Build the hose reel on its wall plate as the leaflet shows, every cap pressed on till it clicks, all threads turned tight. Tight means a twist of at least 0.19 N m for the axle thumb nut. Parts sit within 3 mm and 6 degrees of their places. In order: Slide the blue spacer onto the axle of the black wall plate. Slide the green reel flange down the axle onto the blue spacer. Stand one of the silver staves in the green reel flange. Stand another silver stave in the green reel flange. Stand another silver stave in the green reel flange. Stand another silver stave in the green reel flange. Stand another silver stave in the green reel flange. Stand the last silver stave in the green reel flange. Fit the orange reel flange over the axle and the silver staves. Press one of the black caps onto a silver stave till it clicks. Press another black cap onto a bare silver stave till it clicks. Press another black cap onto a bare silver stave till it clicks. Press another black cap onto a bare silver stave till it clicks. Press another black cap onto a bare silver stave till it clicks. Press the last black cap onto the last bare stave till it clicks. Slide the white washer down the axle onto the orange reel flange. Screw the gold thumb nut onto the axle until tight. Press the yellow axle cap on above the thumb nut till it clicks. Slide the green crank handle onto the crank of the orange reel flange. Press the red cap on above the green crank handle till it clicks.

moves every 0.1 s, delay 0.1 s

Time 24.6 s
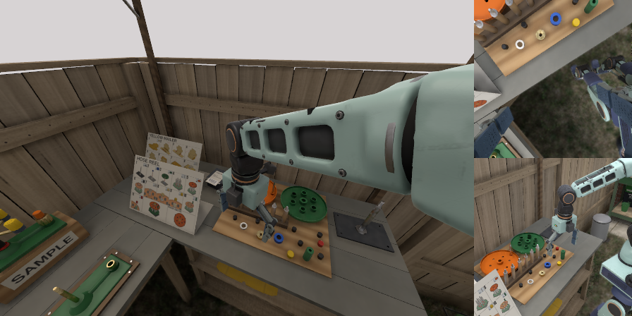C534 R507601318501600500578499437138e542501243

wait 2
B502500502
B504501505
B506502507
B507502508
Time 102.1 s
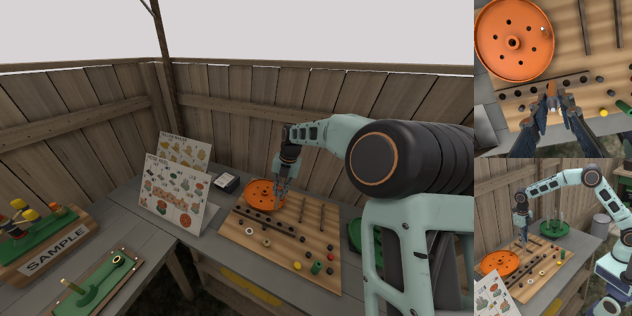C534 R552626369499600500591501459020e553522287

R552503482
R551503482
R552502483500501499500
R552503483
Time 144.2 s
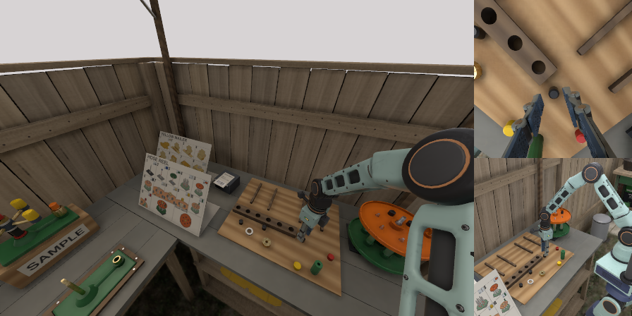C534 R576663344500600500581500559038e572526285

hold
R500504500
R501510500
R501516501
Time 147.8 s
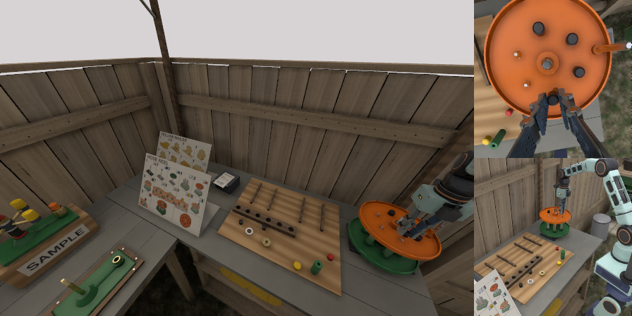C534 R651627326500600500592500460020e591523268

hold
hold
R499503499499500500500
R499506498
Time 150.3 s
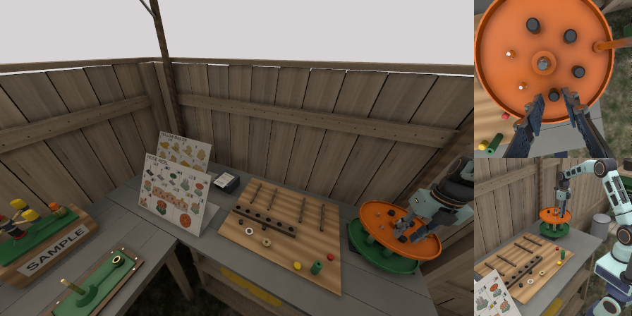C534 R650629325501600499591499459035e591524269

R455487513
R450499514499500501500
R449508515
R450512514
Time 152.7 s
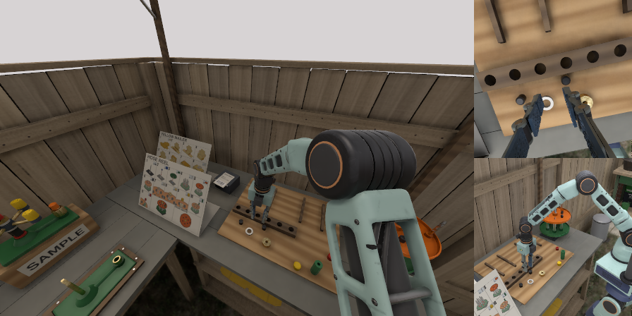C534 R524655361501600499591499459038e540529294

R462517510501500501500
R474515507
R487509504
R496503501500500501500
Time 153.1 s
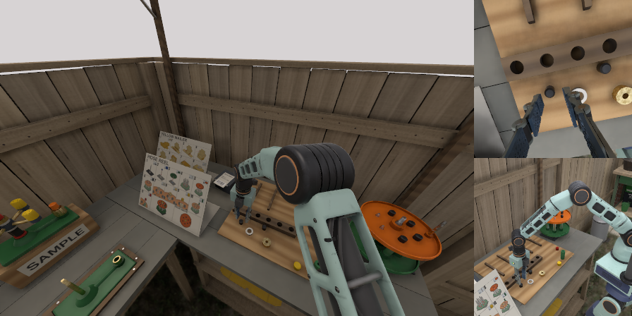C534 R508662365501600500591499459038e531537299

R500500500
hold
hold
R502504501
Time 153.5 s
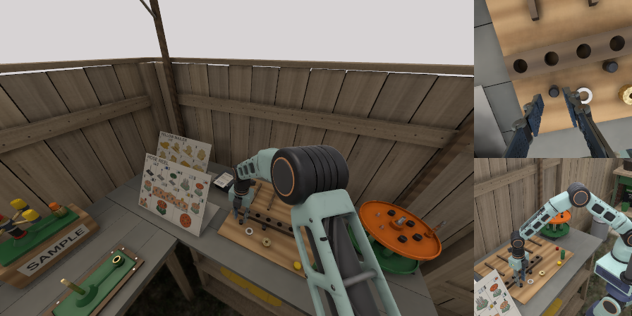C534 R507663365500600500591500459038e530538300

R503508501
R502515501
R501518501
R500512500
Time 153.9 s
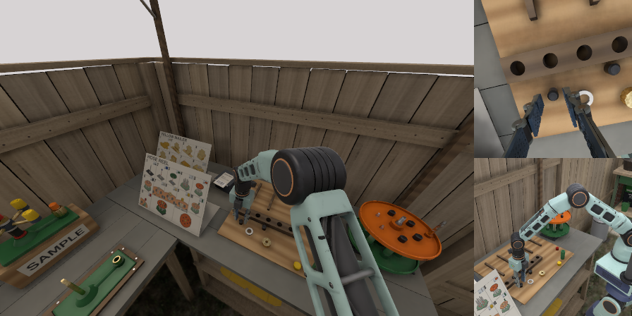C534 R508667366500600500591500459038e531540301

R500504500
hold
R500500500500500500462
hold
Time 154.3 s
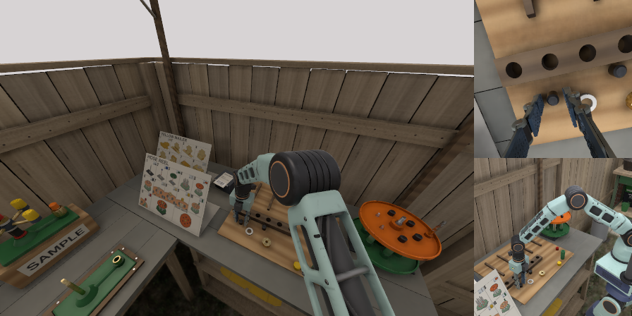C534 R508670366500600500591500459038e530542302

hold
hold
hold
hold
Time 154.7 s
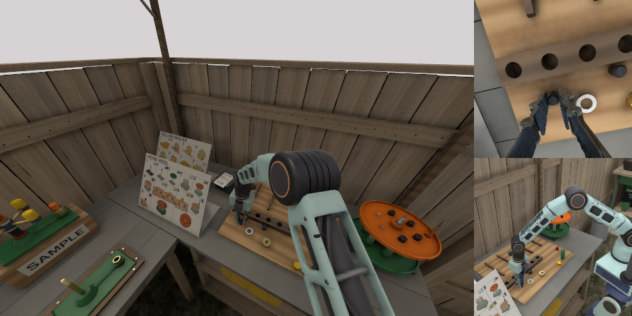C534 R508670365500600500591500459020e530542302

hold
hold
R505487500
R513473499
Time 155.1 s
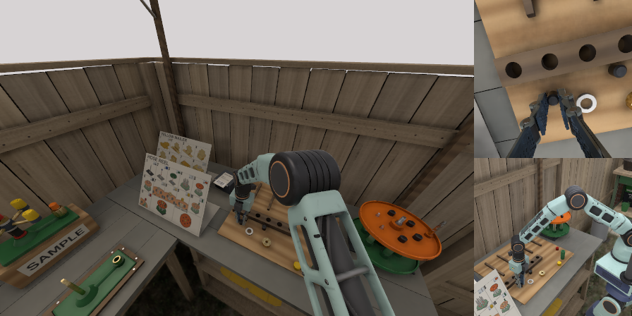C534 R508670365500600500591500459020e530542302

R527468497
R540471495500500500500
R547475495
R550479495
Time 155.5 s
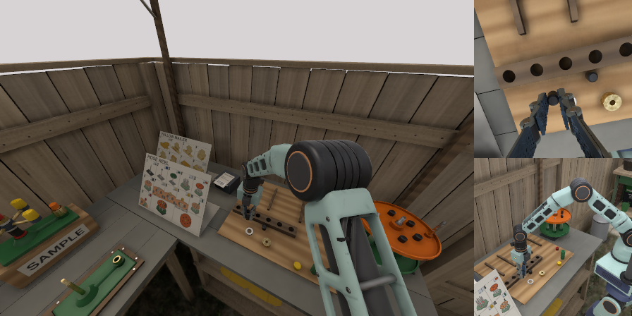C534 R518658365500600500591501459020e537533297

R550483495
R551485495
R552486495
R553487494
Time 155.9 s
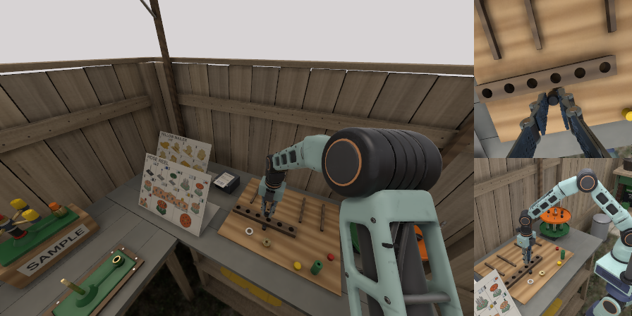C534 R540650363499600500591501459020e548527292

R552487495
R552486495
R551486495
R551487495
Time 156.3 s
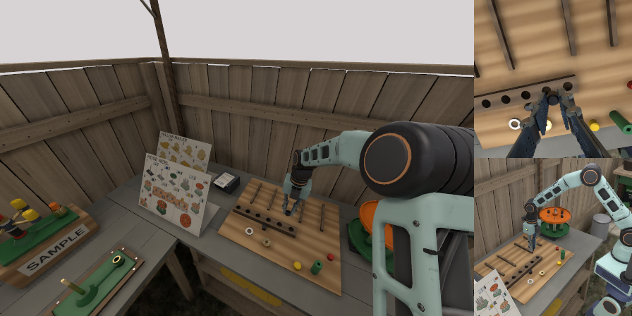C534 R563644360499600500591501459020e558524287

R552486495
R552486495
R552486495
R552487495
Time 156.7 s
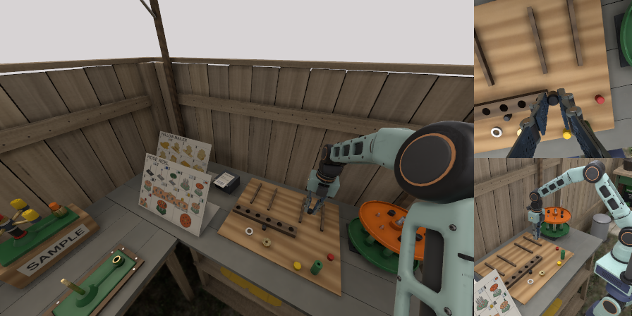C534 R585638358499600500591501459020e567523284

R552487495
R551487495
R551487495
R552486495
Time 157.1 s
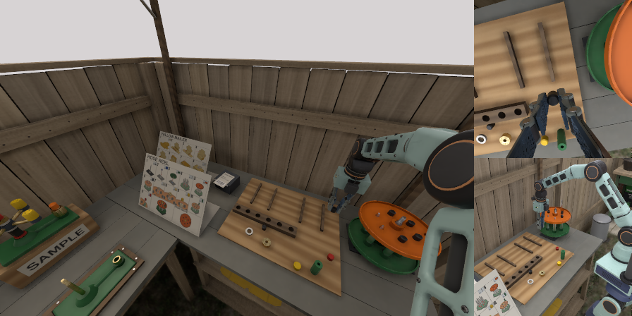C534 R607632356499600500591501459020e576525282

R552487494501500500500
R552489495
R553491495
R551495495
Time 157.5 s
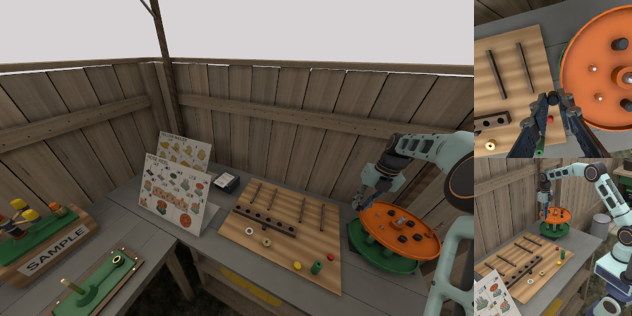C534 R630626354498600500591502459020e586530282

R541502496
R528508497
R515507499
hold
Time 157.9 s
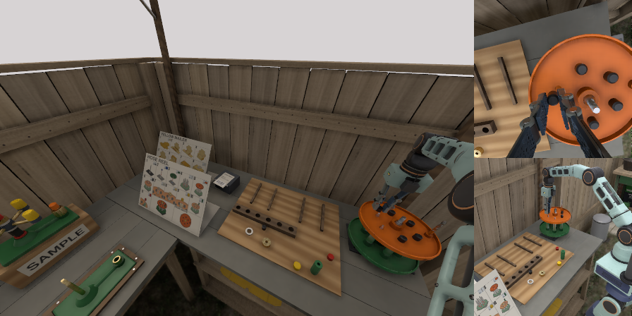C534 R647627352498600500591502459020e595539283

hold
hold
R499502499
R500505497499500499500
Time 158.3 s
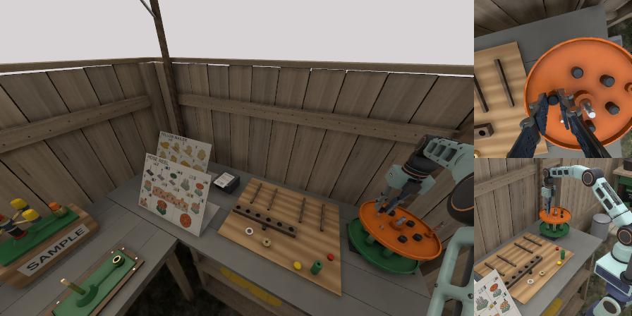C534 R649627352499600501591501459020e596540283

R500512498
R500517500
R500517500
R500513500
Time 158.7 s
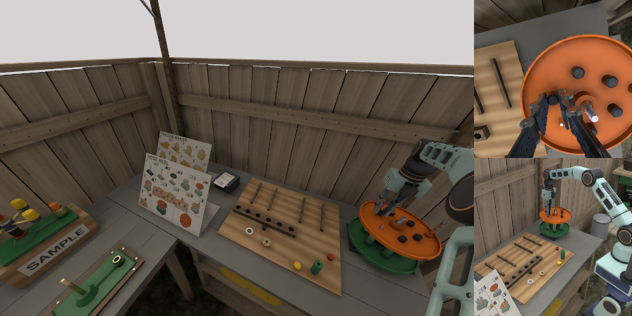C534 R649632351500600500591500459020e596540284

R500511500
R500515500
R500519499
R500522499
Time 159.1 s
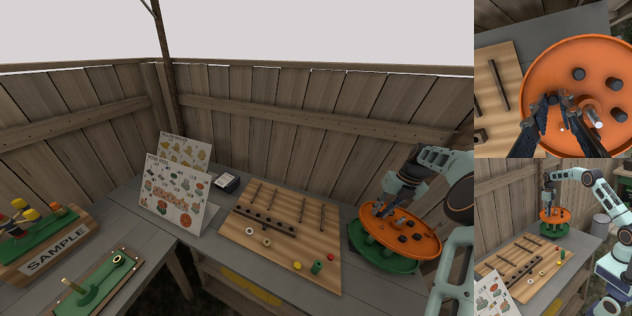C534 R649634352500600501591500459020e597541285

R500522499
hold
hold
hold
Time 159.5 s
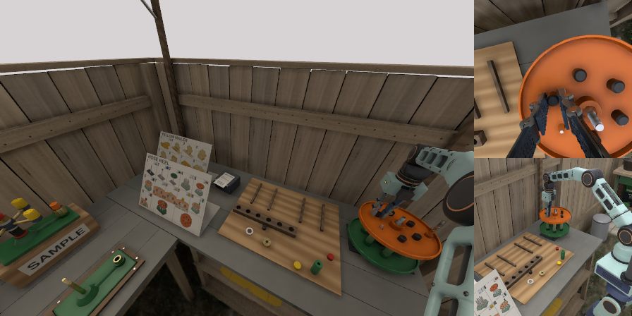C534 R650635352501600501592500460020e597541285

R499509498
R499501498498501502516
R499499498
R500498499500500501500
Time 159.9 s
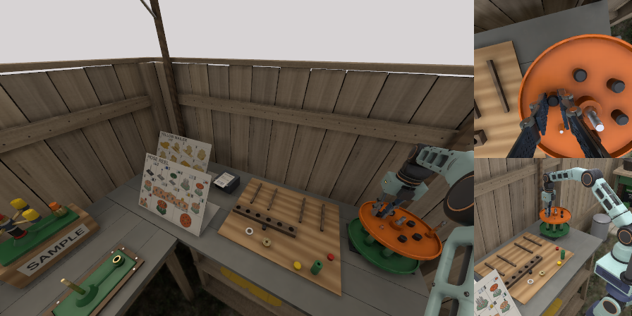C534 R649635351500600500591500459022e596541284

hold
R500500500
hold
hold
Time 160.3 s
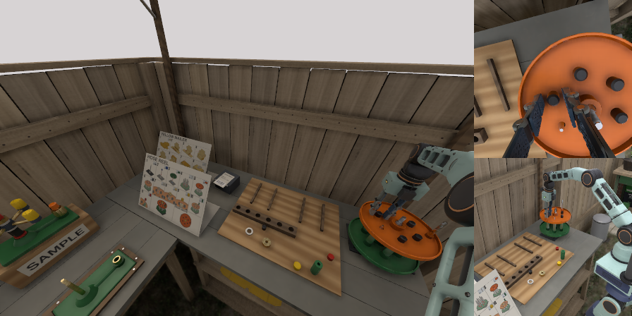C534 R649635351499600500591501459036e596541284

hold
R498485500
R494471500
R479467501
R462473502
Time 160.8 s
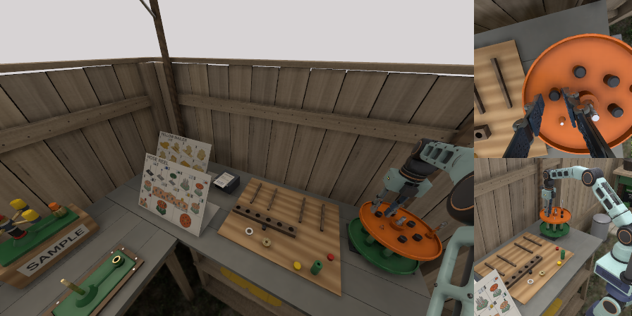C534 R648629351499600500591501459035e595538283

R451485503
R447496503499501500500
R447505503
R447510504500501500500
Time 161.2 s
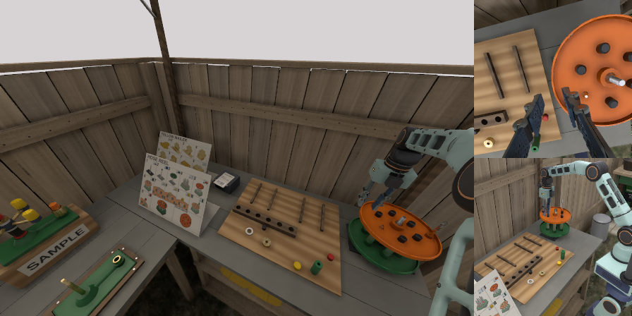C534 R628621352500600500591500459036e584527280

R447513503
R448516503
R449519503
R449521503
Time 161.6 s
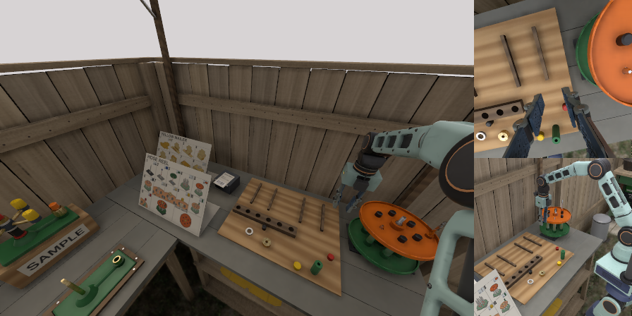C534 R606627353500600500591500458035e574521279

R450521503500501501500
R451523503
R451524503
R451524503
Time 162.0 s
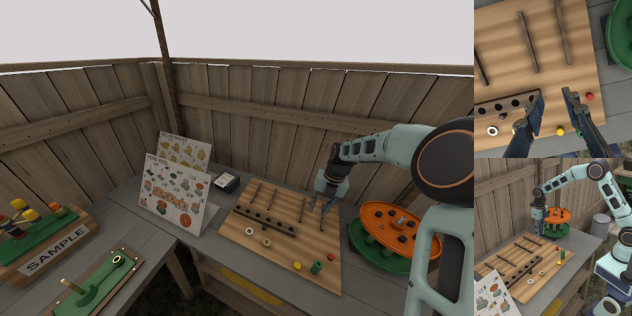C534 R584636355500600500590500457035e566520281

R452524503500501500500
R451524503
R451524503
R451525503
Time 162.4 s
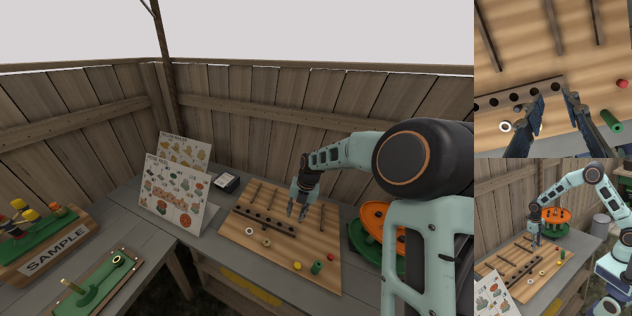C534 R563646356500600500590500456035e558522286

R452526503
R454526503
R463523502500501501500
R473519502
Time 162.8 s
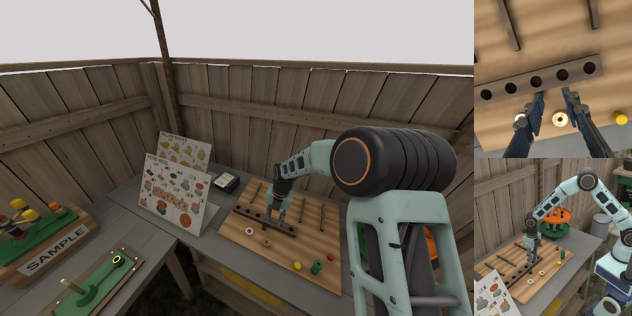C534 R542658357501600500590499456035e548527292

R486512500
R496504500
hold
hold
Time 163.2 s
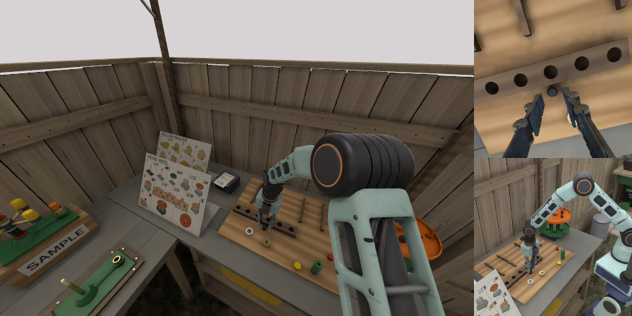C534 R535663357500600500590500456035e545530295

R500504500
R499509500
R500515500
R500518500
